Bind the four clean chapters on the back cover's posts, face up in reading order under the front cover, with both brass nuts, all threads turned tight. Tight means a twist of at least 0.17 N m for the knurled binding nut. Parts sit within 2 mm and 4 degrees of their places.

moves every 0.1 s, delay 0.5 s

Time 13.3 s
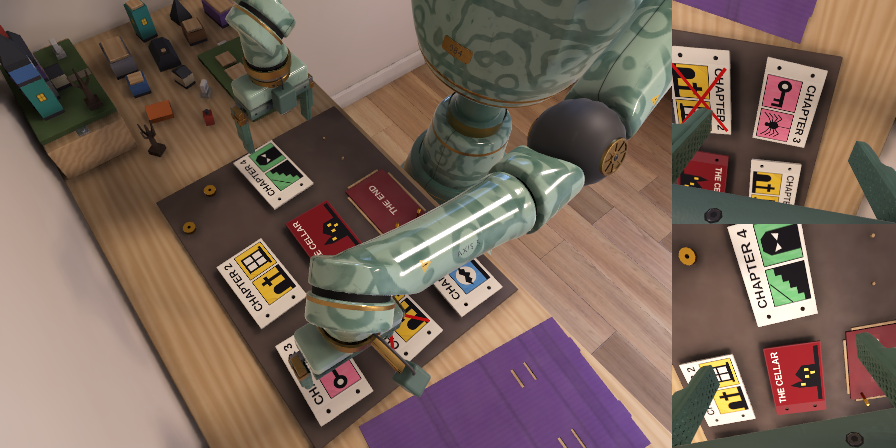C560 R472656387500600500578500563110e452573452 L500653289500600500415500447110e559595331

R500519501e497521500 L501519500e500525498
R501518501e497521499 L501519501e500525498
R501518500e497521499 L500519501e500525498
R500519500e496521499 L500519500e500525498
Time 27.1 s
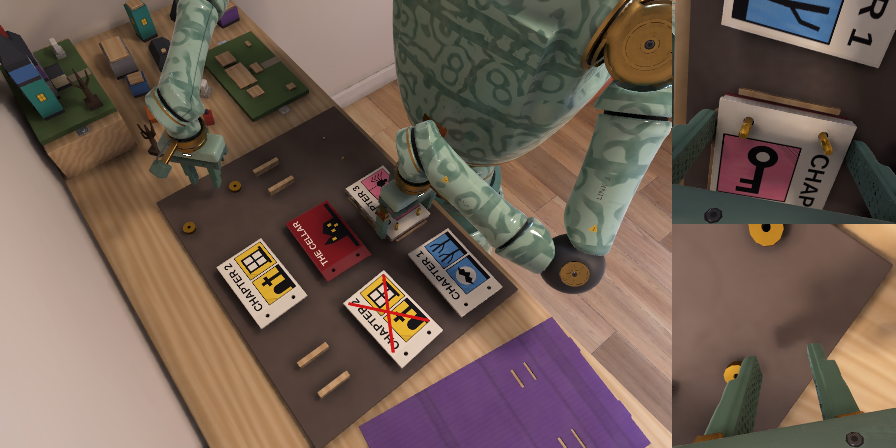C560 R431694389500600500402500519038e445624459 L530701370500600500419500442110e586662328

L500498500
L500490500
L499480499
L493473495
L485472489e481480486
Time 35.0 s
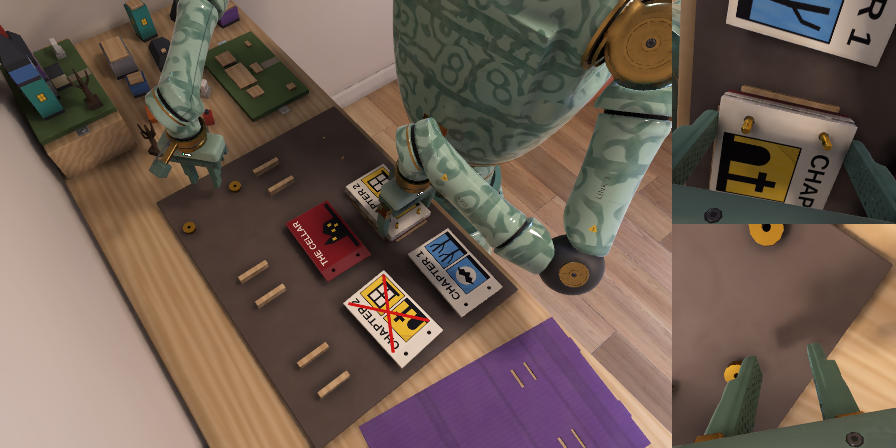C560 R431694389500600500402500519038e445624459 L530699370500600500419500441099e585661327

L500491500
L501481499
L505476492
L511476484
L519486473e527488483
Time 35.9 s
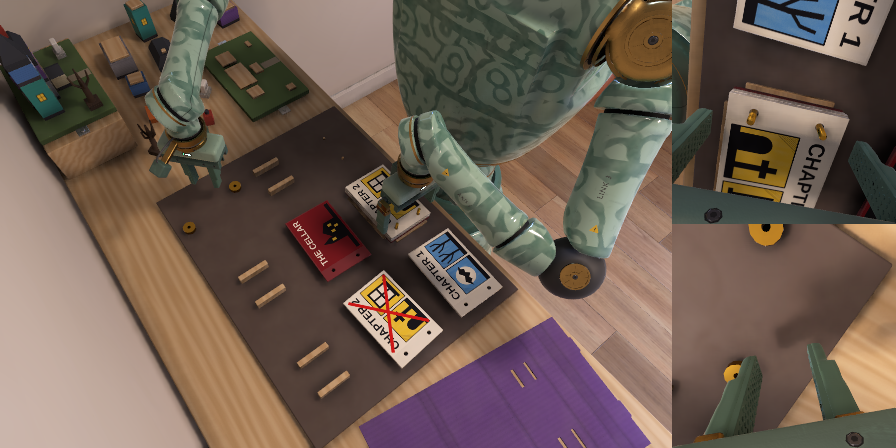C560 R431694389500600500402500519038e445624459 L531693369500600500419500441110e583657323

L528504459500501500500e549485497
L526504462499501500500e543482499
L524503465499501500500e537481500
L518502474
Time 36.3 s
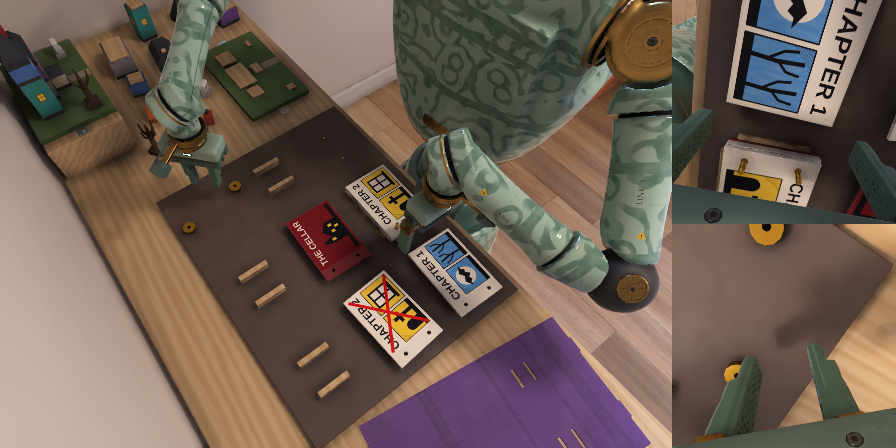C560 R431694389500600500402500519038e445624459 L543691353500600500419500442110e606652316

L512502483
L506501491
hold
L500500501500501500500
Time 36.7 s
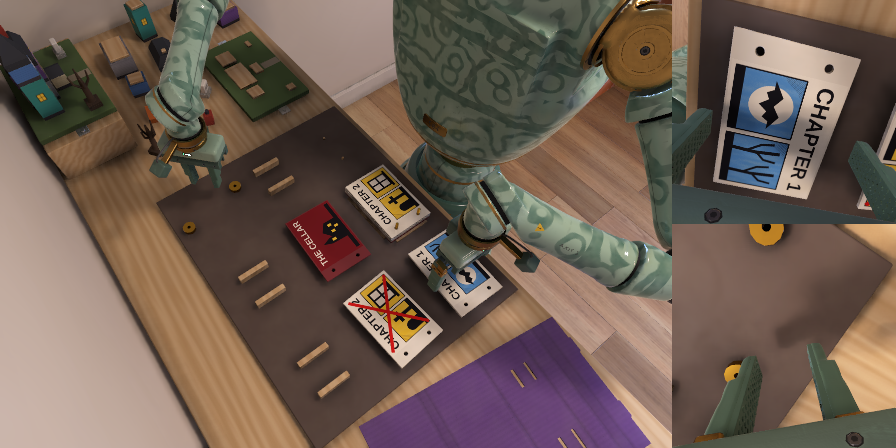C560 R431694389500600500402500519038e445624459 L553692338500600500418500443110e621647316

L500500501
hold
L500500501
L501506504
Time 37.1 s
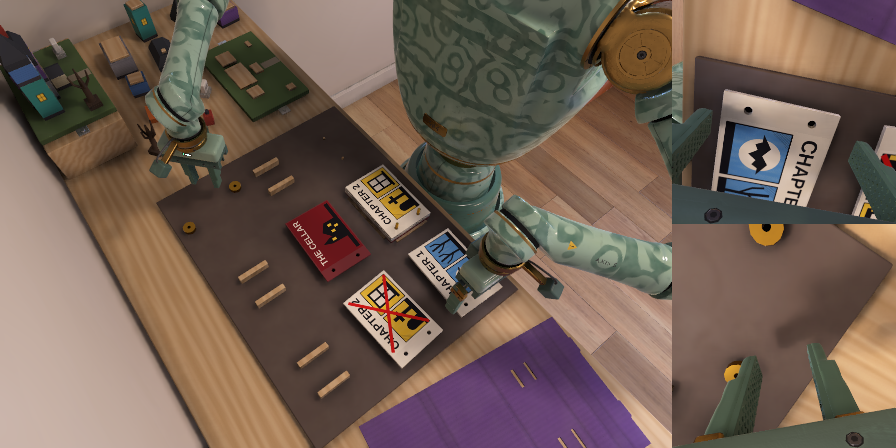C560 R431694389500600500402500519038e445624459 L559693330500600500417500444110e629642316

L501512506
L501513505
L500511502
L500507501
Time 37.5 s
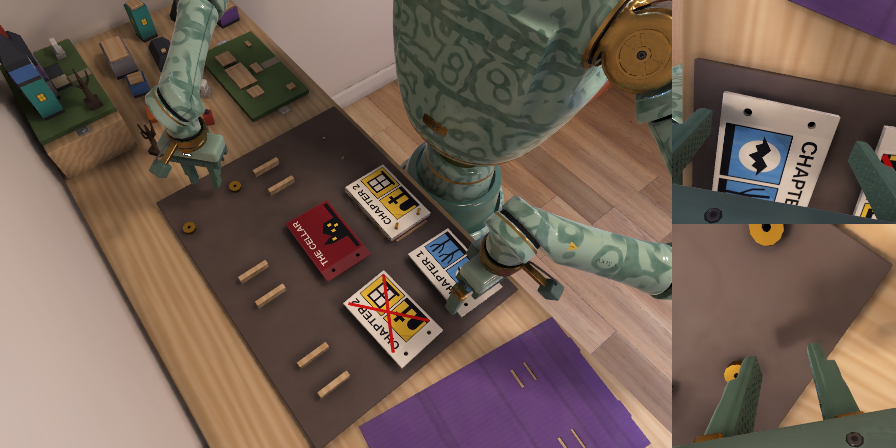C560 R431694389500600500402500519038e445624459 L559693330500600500417500444110e629642316

hold
L500500500
L500500500500500500486
hold
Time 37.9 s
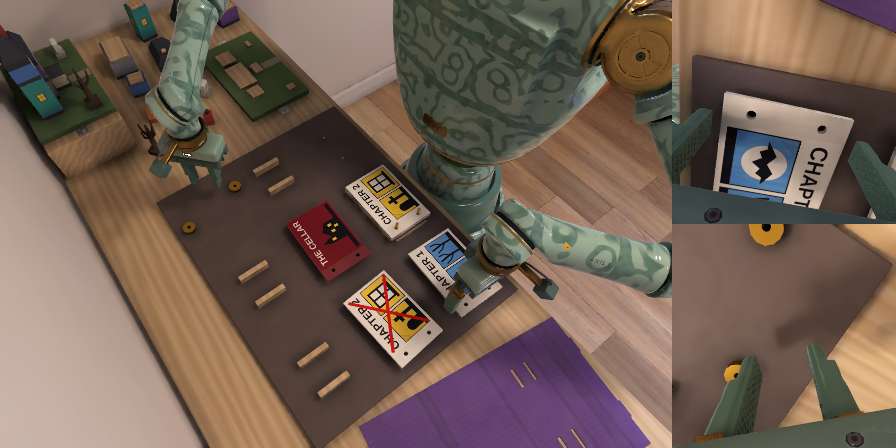C560 R431694389500600500402500519038e445624459 L559698332500600500417500444110e630644317

hold
hold
L501499500500500500495
hold
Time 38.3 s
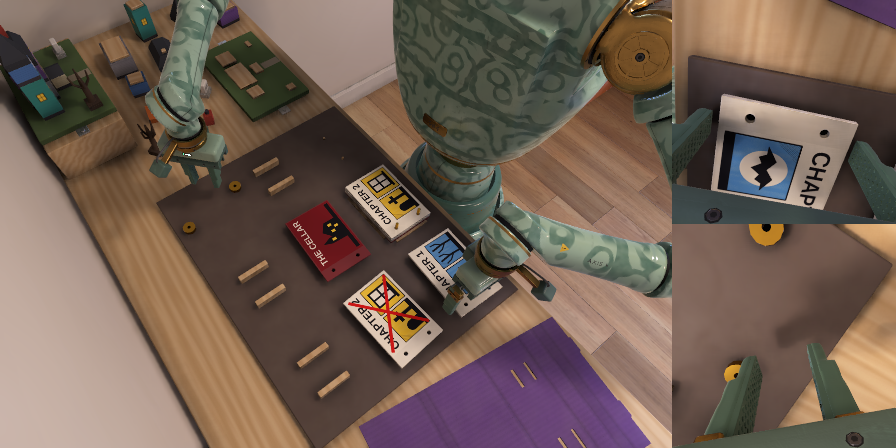C560 R431694389500600500402500519038e445624459 L559699332500600500417500444104e630645318

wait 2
L499491501
L498482503
L492477512
L485477522
L478485532500499499500
L473495538e453521501
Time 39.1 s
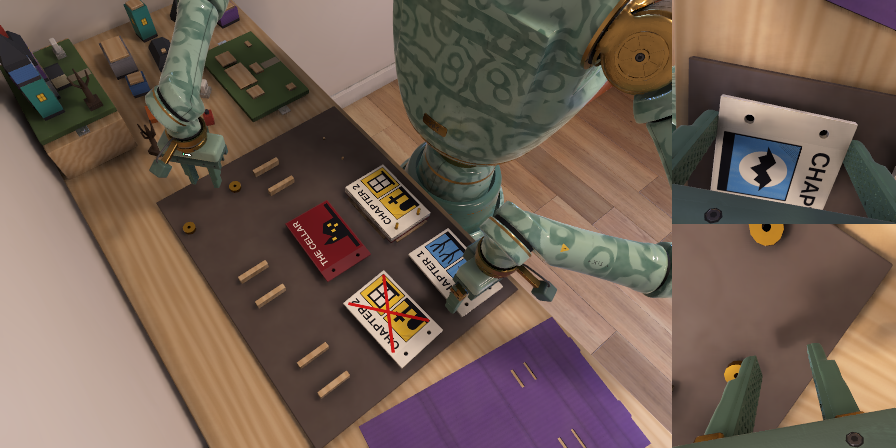C560 R431694389500600500402500519038e445624459 L559699332500600500417500444099e630645318

L470500541500499500500e449522506
L470501542e448517507
L471500542e448511509
L471500542501499500500e448509512
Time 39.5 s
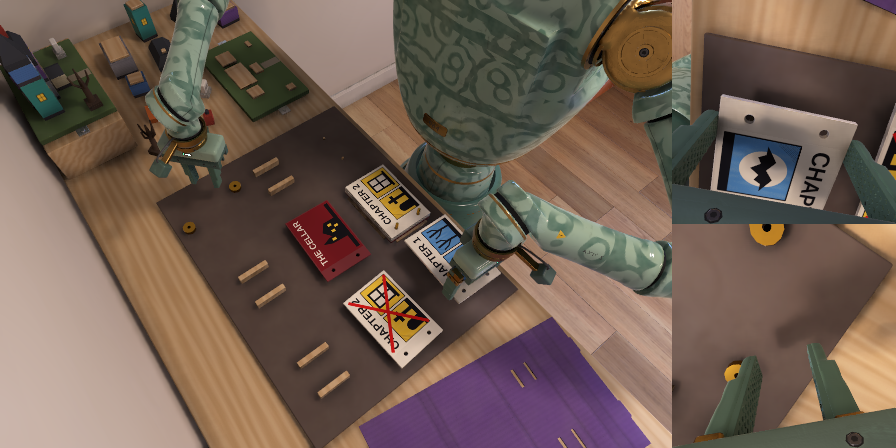C560 R431694389500600500402500519038e445624459 L555691336500600500417500444099e624644315

L473500539501498500500e452507515
L476500535
L482500527500499501500
L488500518
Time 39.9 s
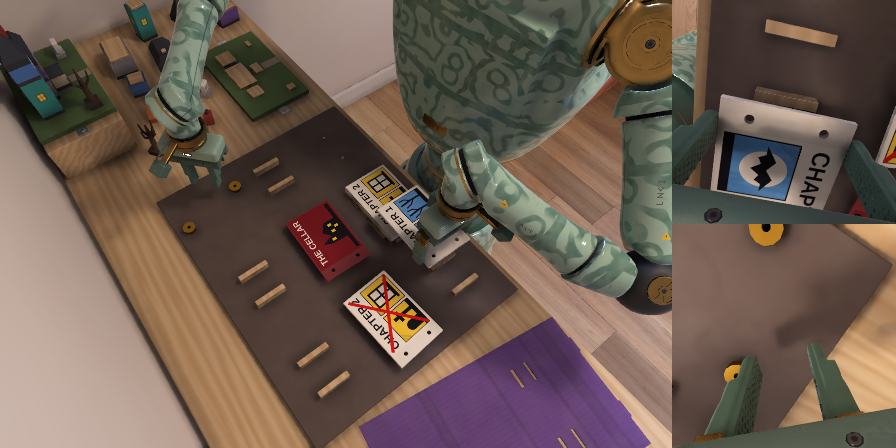C560 R431694389500600500402500519038e445624459 L543690353500600499418500443099e602652316

L494499509
hold
hold
L501500500
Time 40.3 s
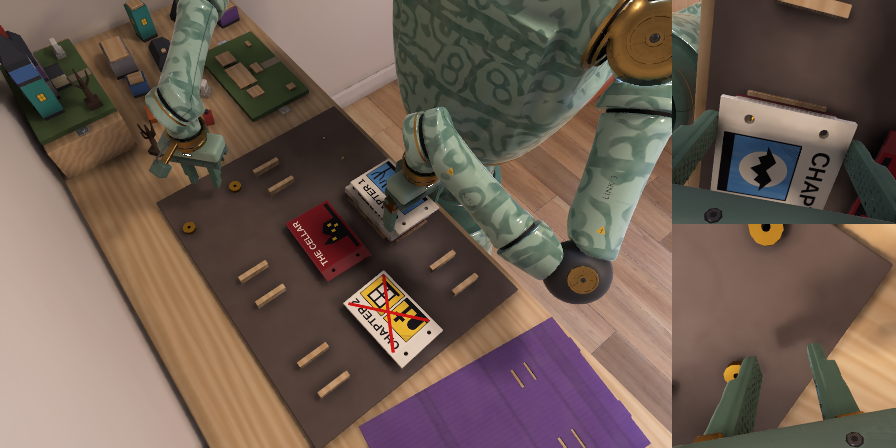C560 R431694389500600500402500519038e445624459 L531690369501600500419501441099e581655322

L501500500
L503502496
L505503493
L506504492e511498494
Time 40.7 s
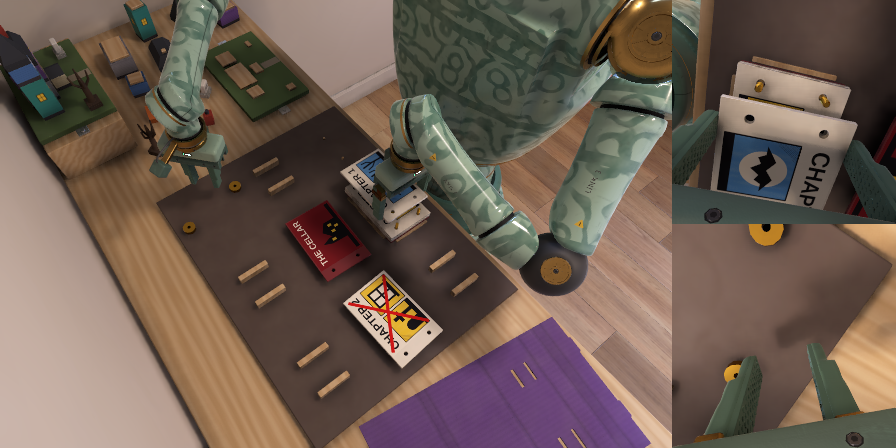C560 R431694389500600500402500519038e445624459 L528690374500600500419500441099e575655324

L506504492500501500500e509496493
L504504495
L501505499
L500506500
L500508500
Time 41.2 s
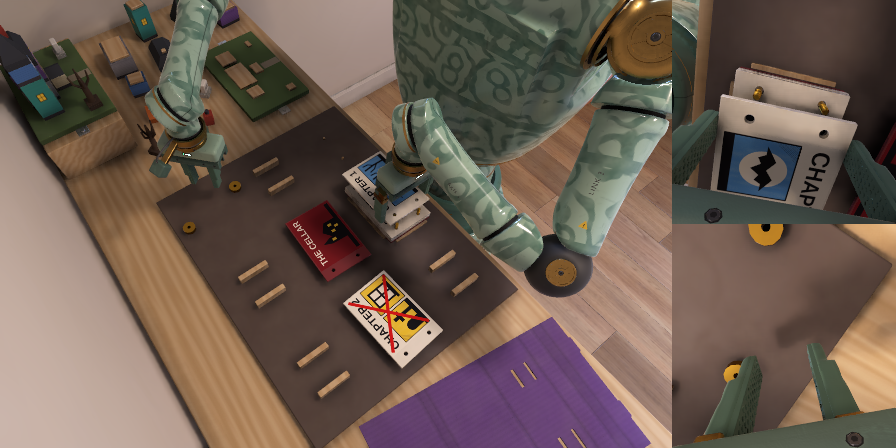C560 R431694389500600500402500519038e445624459 L529691373500600500419500441099e577655323

L501509500
L501509500
L500507500
L500505500500500500510
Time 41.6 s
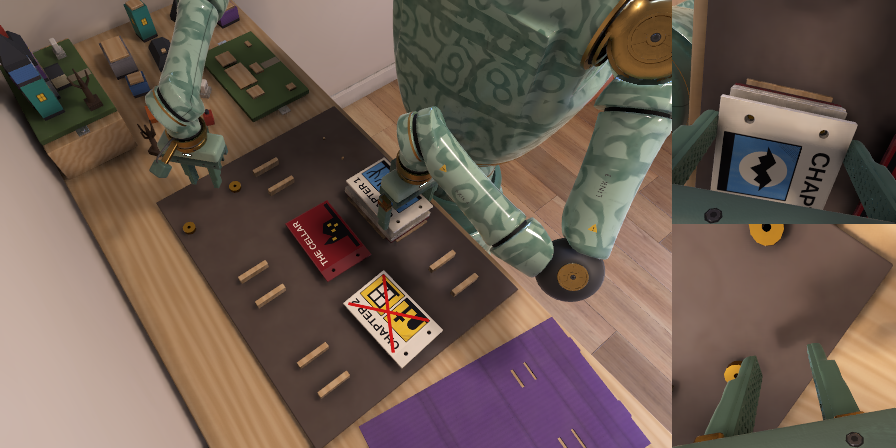C560 R431694389500600500402500519038e445624459 L530693370500600500419500442099e580655322

hold
L500503500
hold
hold
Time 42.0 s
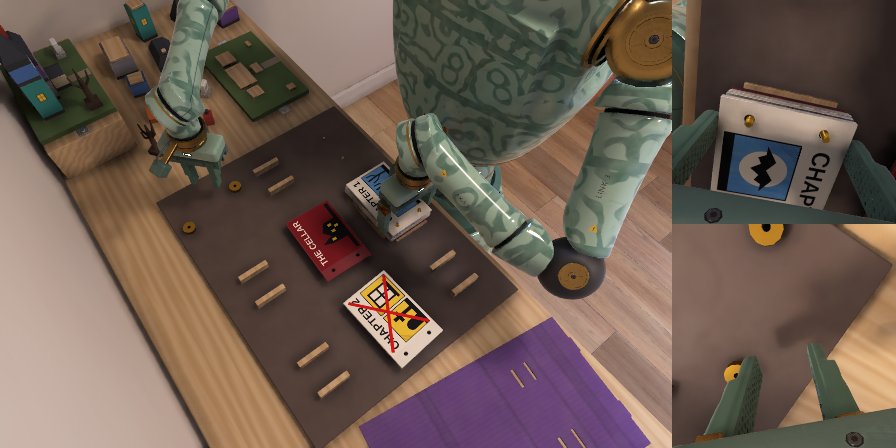C560 R431694389500600499402500519038e445624459 L530697371501600500419501442099e582657324

hold
L500495500
L500491500
L500491500
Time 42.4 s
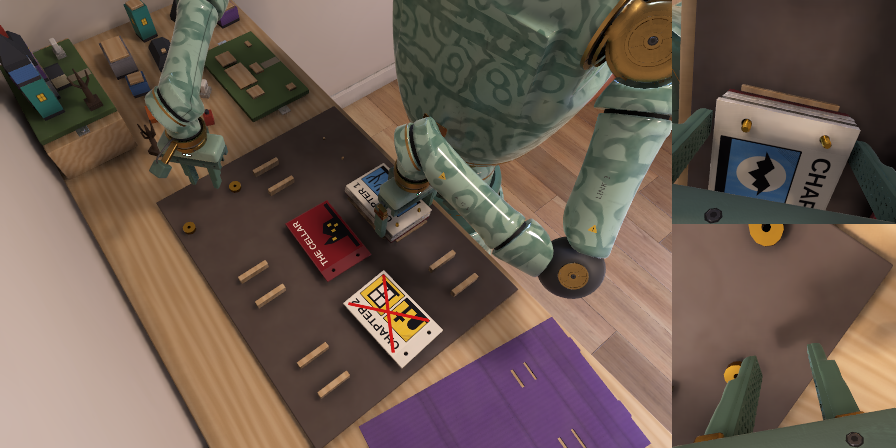C560 R431694389500600500402500519038e445624459 L530699371501600500419501442110e583658325

L500492500
hold
hold
hold
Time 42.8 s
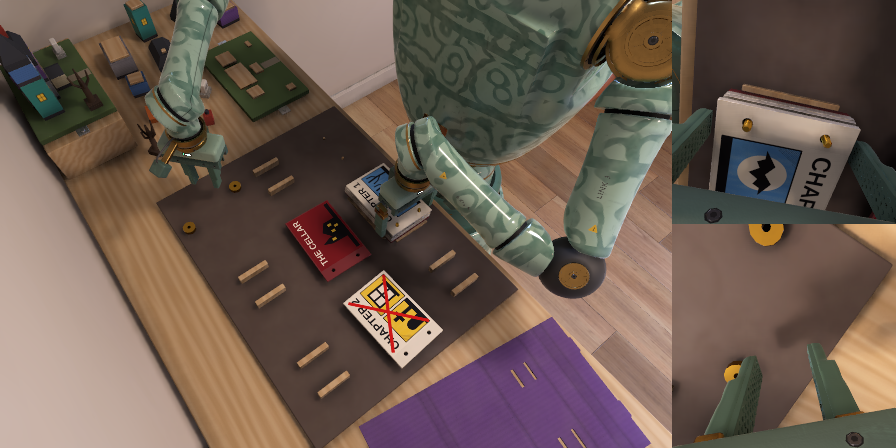C560 R431694389500600500402500519038e445624459 L530698371500600500419500442110e583658324

L501499500500500500466
hold
hold
hold
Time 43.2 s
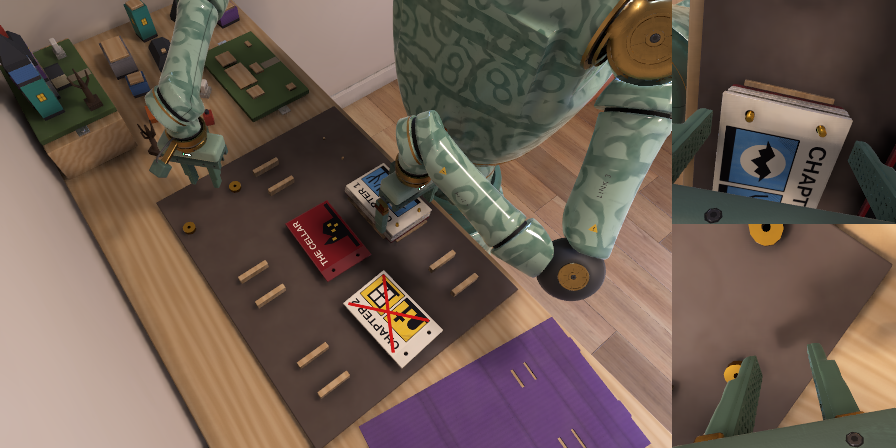C560 R431694389500600500402500519038e445624459 L530695370500600500419500442110e581656322

L500501501
L500504501
L500506500
L500506500
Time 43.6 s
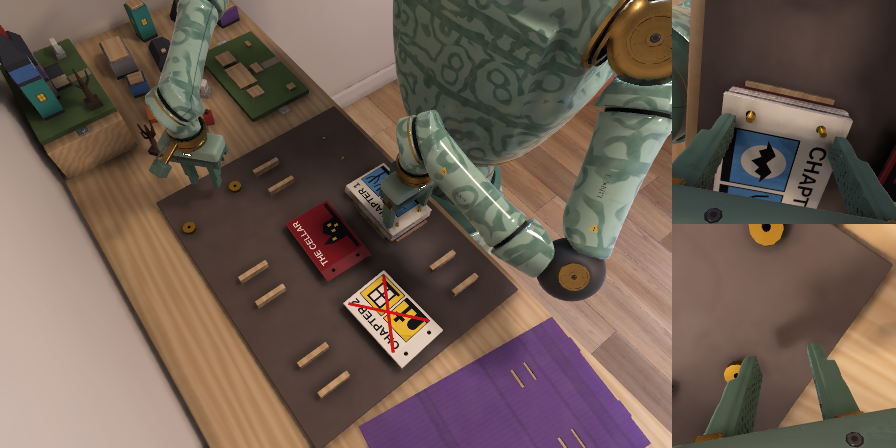C560 R431694389500600500402500519038e445624459 L530695370500600500419500442076e581656322

L501505500
hold
hold
hold
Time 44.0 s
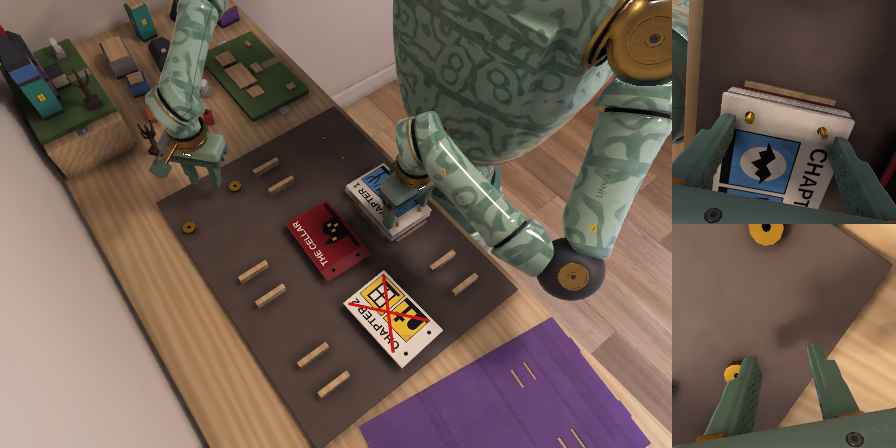C560 R431694389500600500402500519038e445624459 L530696371500600500419500442076e581656323

L501493501500500500534e497498499
L499485499e492492495
L490482493e488488492
L482485487e487488494
L472493480e489493499
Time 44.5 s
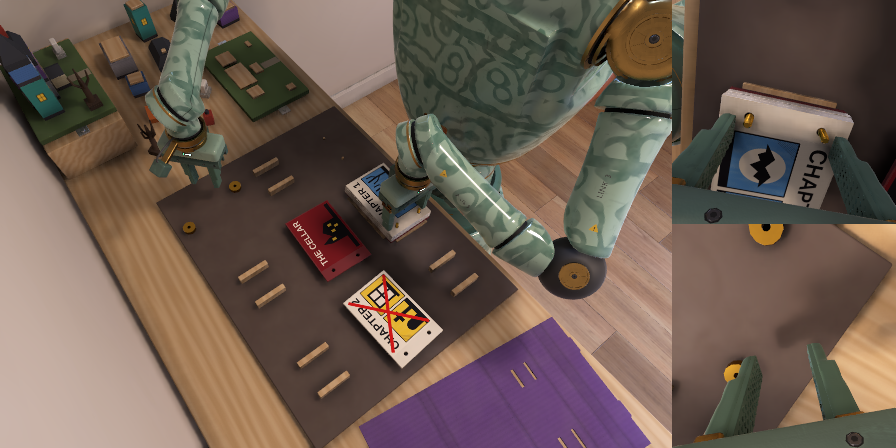C560 R431694389500600500402500519038e445624459 L530697370500600500419500442075e582657323

L466500475500501500500e490499504
L463504472e488502507
L462505472500501501500e486503509
L465504473e486502509
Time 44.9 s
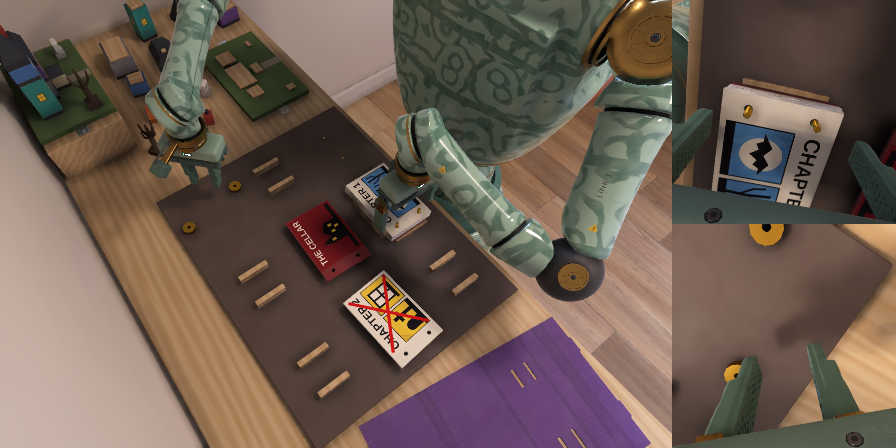C560 R431694389500600500402500519038e445624459 L529692369500600500419500442109e580654322

L469504476499501501500e486501509
L477503482e488500508
L485501489
L492500494
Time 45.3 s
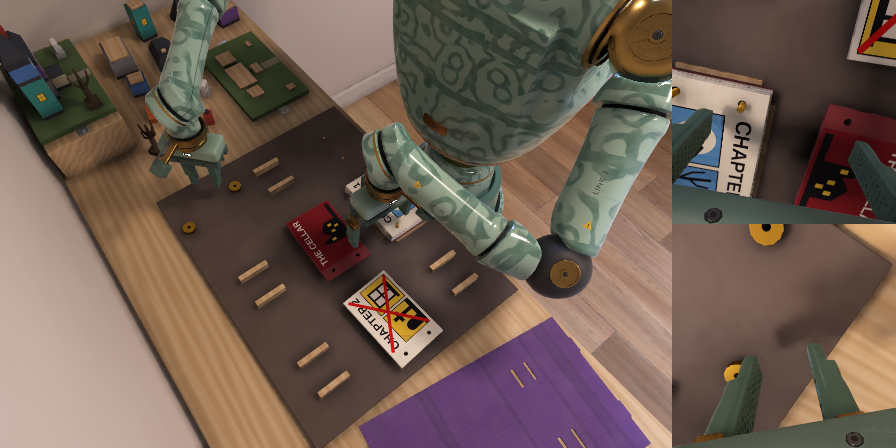C560 R431694389500600500402500519038e445624459 L515691359501600500418501442109e574653323

hold
L500500500
hold
L501501501
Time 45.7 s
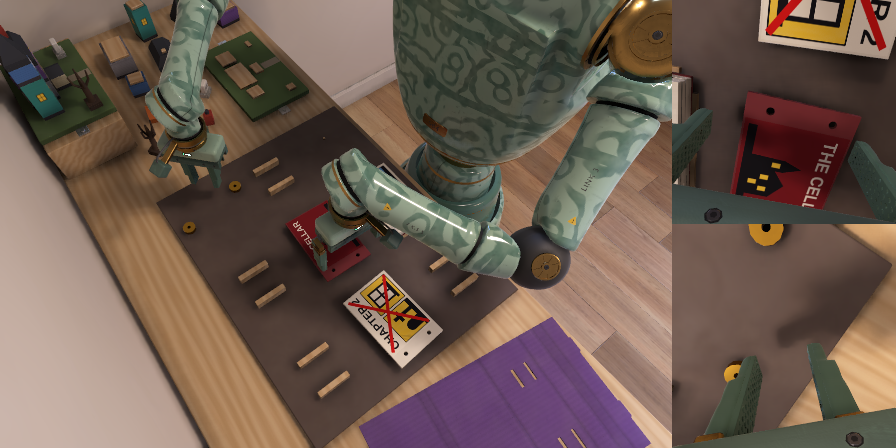C560 R431694389500600500402500519038e445624459 L502693349501600500418501443109e568653326

L501507502
L501512502
L500513502
L500512501
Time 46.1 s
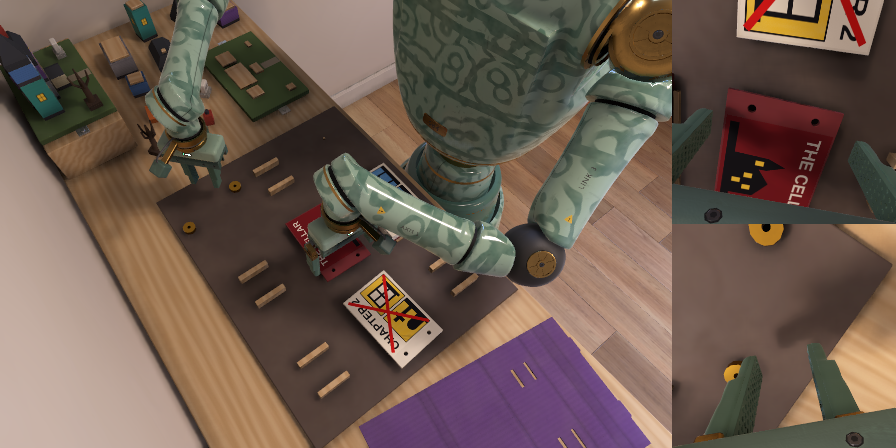C560 R431694389500600500402500519038e445624459 L500693347500600500418500443109e567653327

L501508501
hold
hold
L500500500501501500487
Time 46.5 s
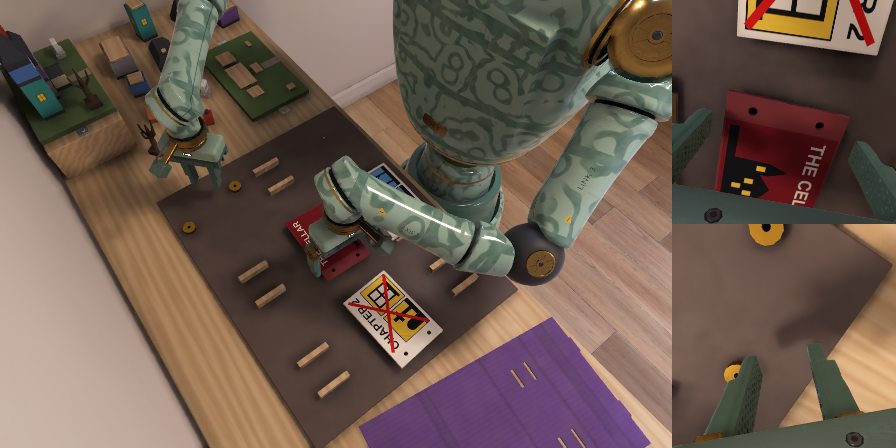C560 R431694389500600500402500519038e445624459 L500696348500600500418500443109e568654328

hold
L500499500500500500500
L500499501500500500495
hold
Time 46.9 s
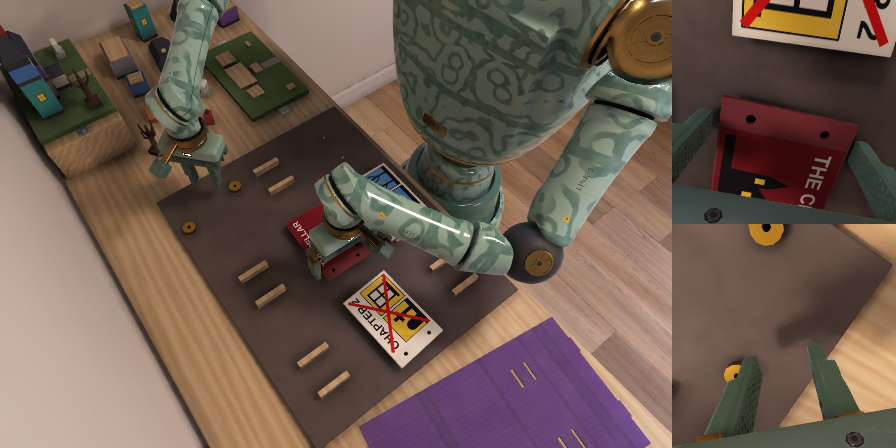C560 R431694389500600500402500519038e445624459 L500700348500600500418500443109e568656330

hold
hold
L501491500
L503482502
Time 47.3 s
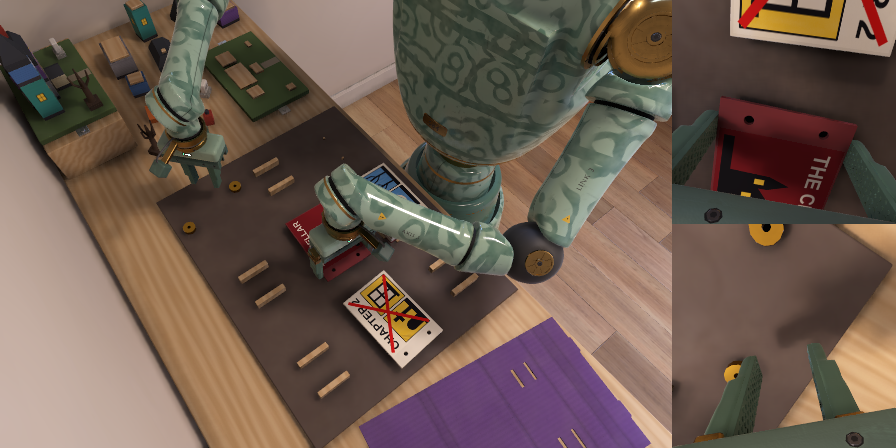C560 R431694389500600500402500519038e445624459 L500700348500600500417500444099e568656329

L509477507
L517476514500499500500
L525484523e507495490
L532494529500499499500e511501494
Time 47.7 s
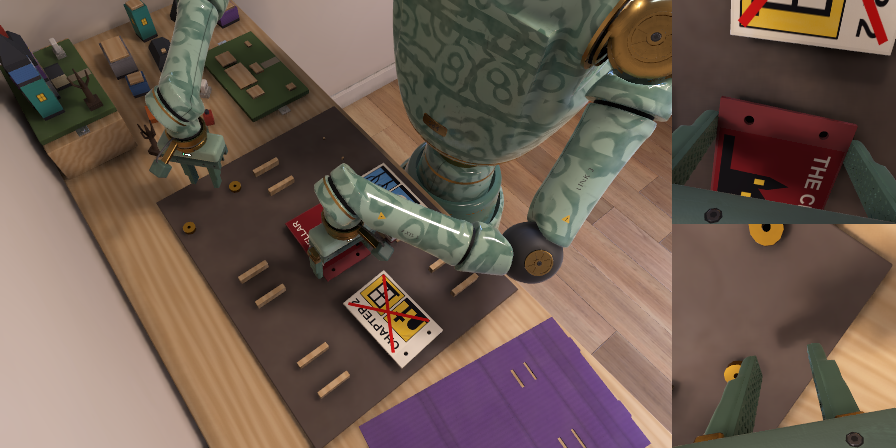C560 R431694389500600500402500519038e445624459 L500700348500600500417500444099e568656330

L535500532500498499500e512503496
L536501533e510502497
L534502531500499499500e508502498
L530502527e505502499
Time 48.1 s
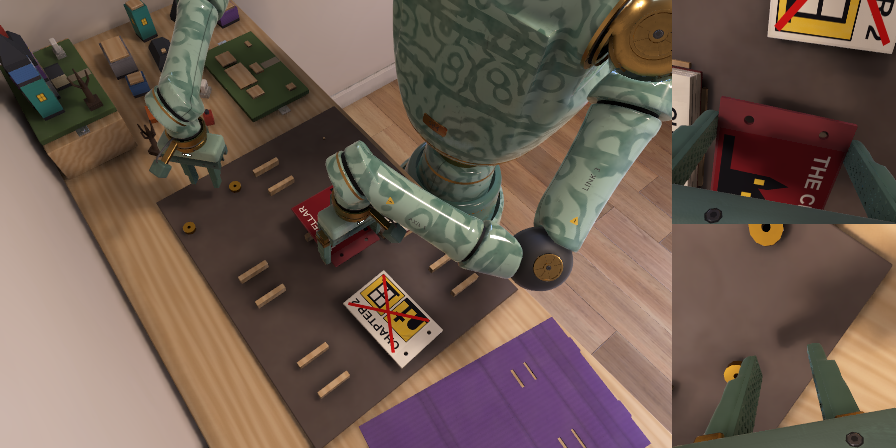C560 R431694389500600500402500519038e445624459 L505690352499600500418499443099e569652325

L523501521500499500500
L516500514
L508500507
hold
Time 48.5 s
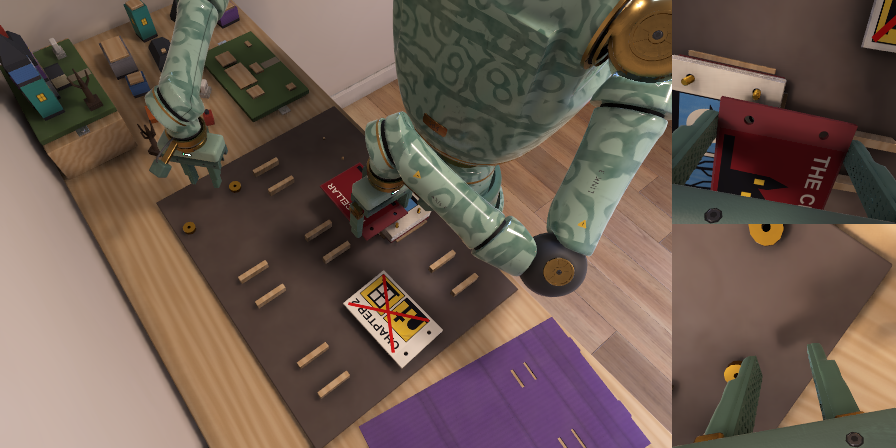C560 R431694389500600500402500519038e445624459 L519690366499600500419499442099e573653323

hold
hold
L502502497501500500500
L505504493501501500500
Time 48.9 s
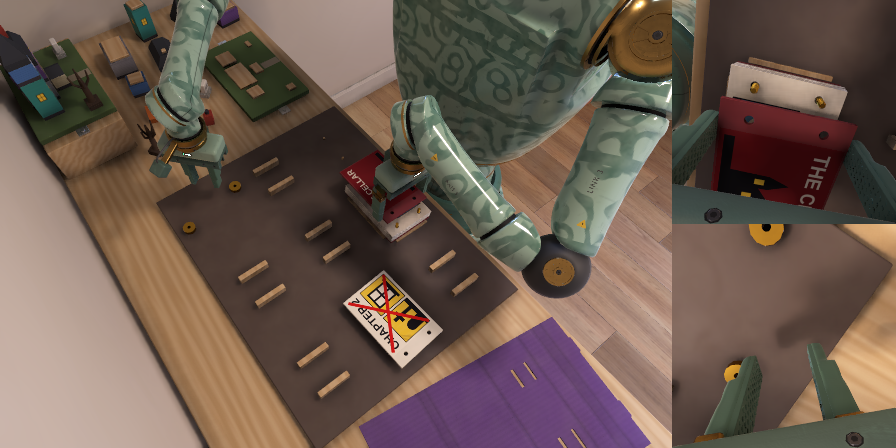C560 R431694389500600500402500519038e445624459 L528690374499600499419499441099e575653323

L506505491
L506505492501501500500
L504505496
L501505499
L500506500
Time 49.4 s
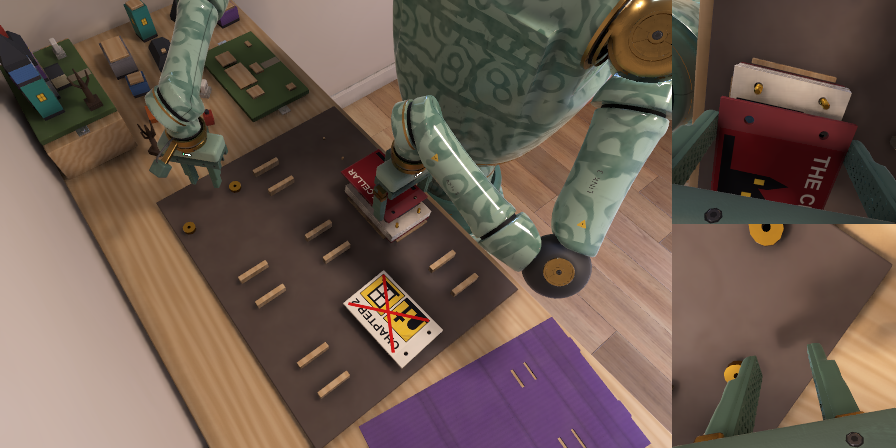C560 R431694389500600500402500519038e445624459 L528691374500600500419500441099e576654322

L500507500e504507506
L501506500e504507506
L501505501e503505504
L500504501e502503503
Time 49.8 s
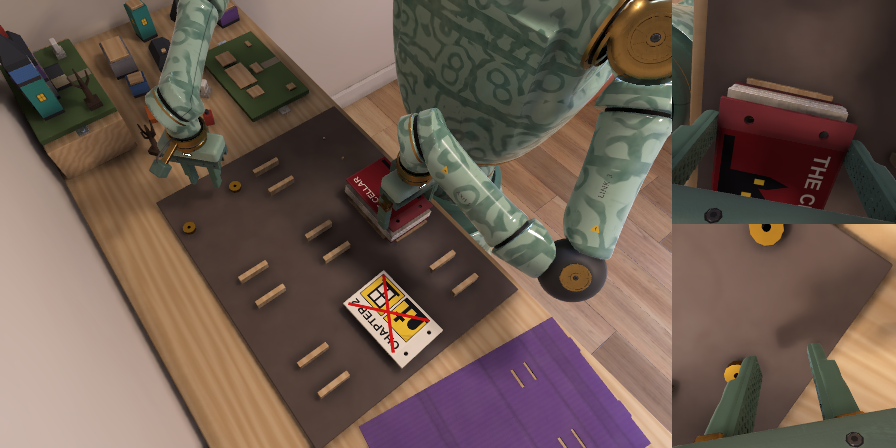C560 R431694389500600500402500519038e445624459 L530693370500600502418501442099e581655322

L500503500500500500511e501502503
hold
hold
hold
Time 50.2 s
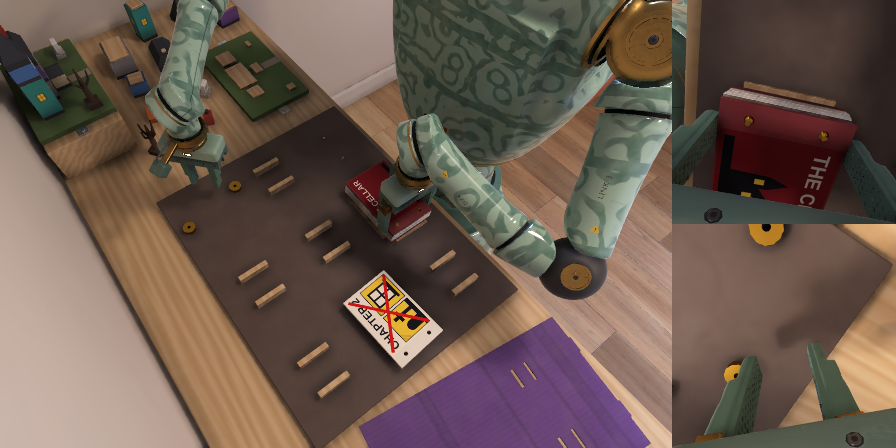C560 R431694389500600500402500519038e445624459 L530696370500600501419501442099e583658324

hold
hold
R501491501 L500490500
R504485501500499500500 L501480498
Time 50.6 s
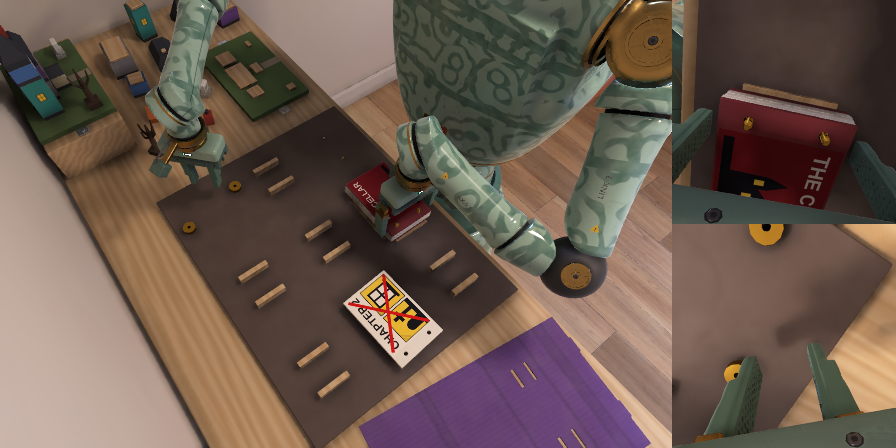C560 R431694389500600500402500519038e445624459 L530698370500600501419501442110e584659325

R512491502500494500500 L506476488
R520501503500488500500 L512477475
R524508504501486500500 L517480463e528481478
R524509504501486499500 L520484456e539484481
R519507503500489499500 L522487454e543483484
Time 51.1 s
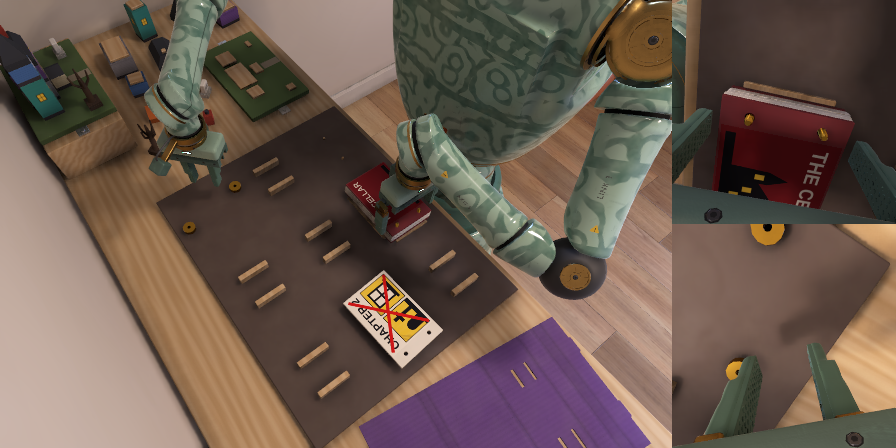C560 R431692389500600499402500519038e444624459 L530695370500600501418501442110e583658324

R513505502500493500500 L522487453499500500500e543481486
R507502501 L521486453e542480489
L521486454e540480493
L520487455
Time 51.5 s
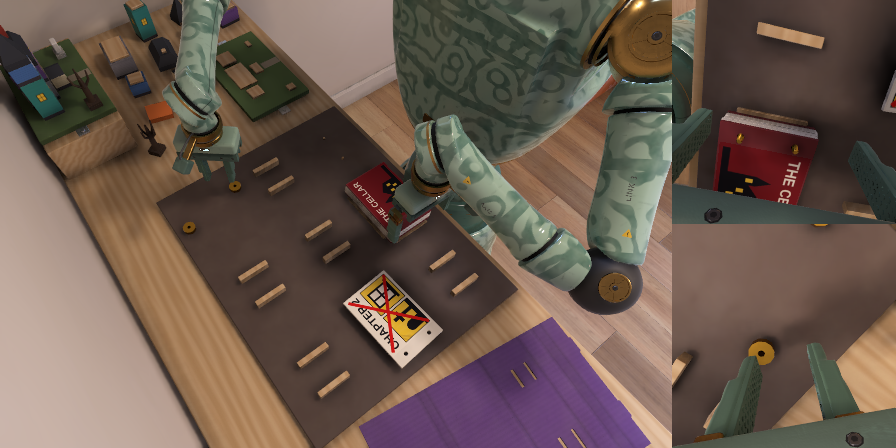C560 R439693390500600500400500503038e444624462 L536686358500600501419501442110e588649315

R500500501 L518489460
L514491469
L509494480
L505496490499500500500
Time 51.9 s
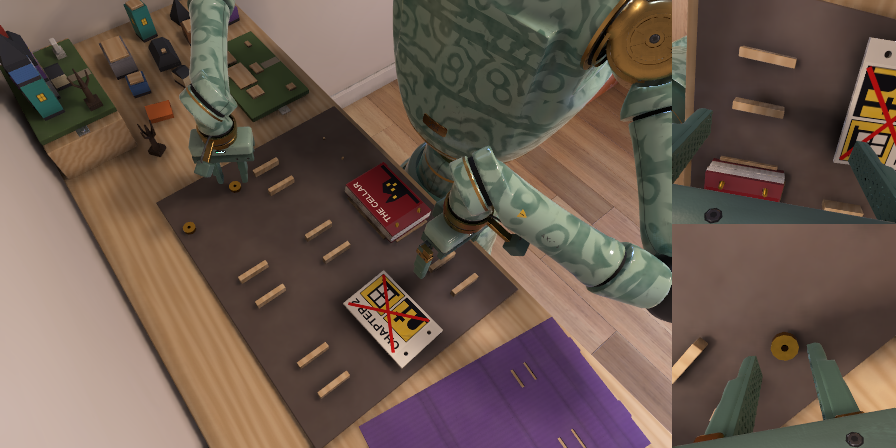C560 R444695391500600500400500494038e445625462 L545680338500600501418500442110e607641309

hold
hold
hold
R500505500
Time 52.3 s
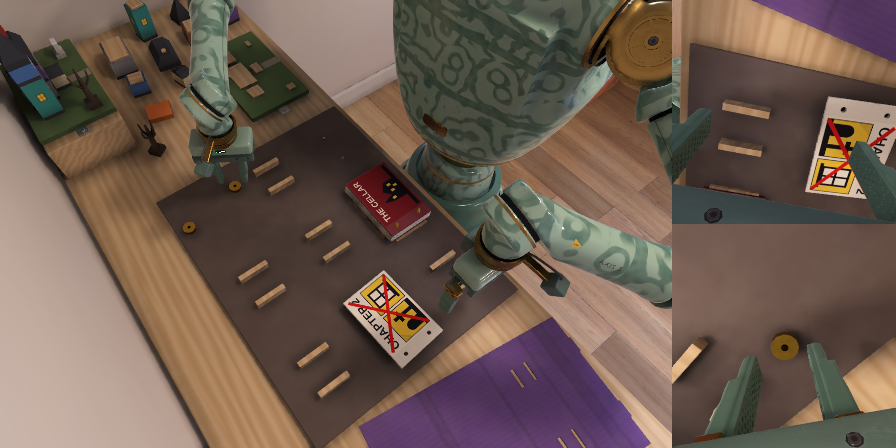C560 R444695391500600500400500494038e445625462 L552675323500600501418500442110e621633308

R500511500
R500513501 L500500500
R500512501
R500511500
R501510500
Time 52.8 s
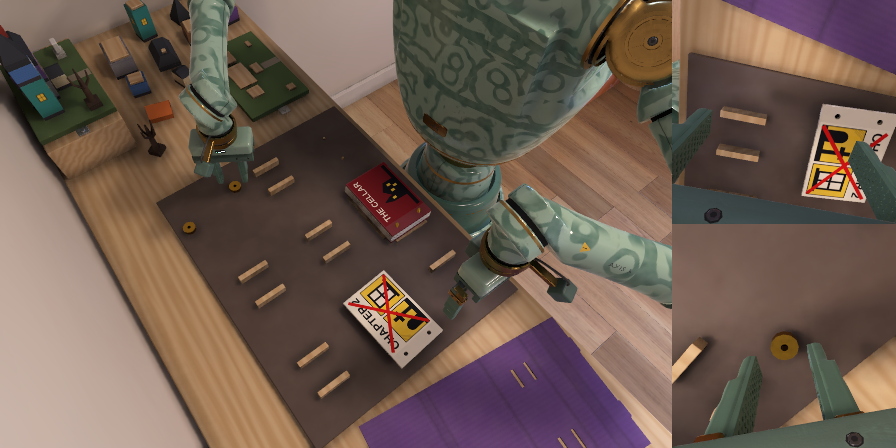C560 R444695391500600500400500494038e445625462 L553675321500600500418500442110e622632308

R500506500
hold
R500500501
R500500501500500500477
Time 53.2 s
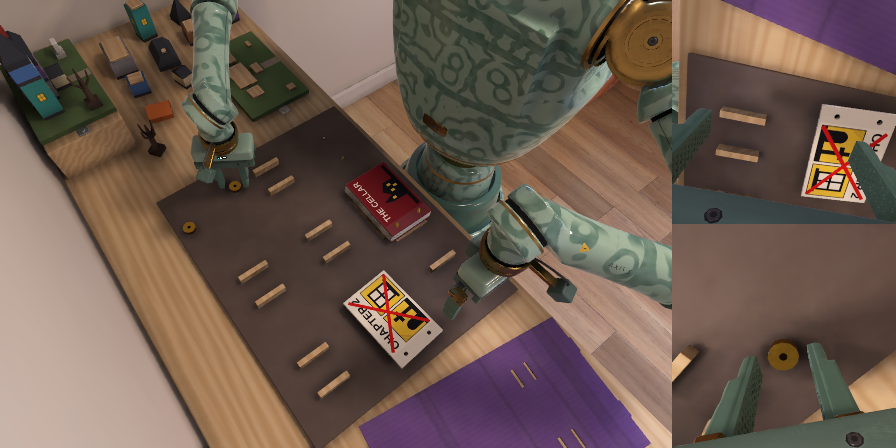C560 R444700391500600500400500494038e446628462 L553675321500600500418500442110e622632308

hold
hold
hold
hold
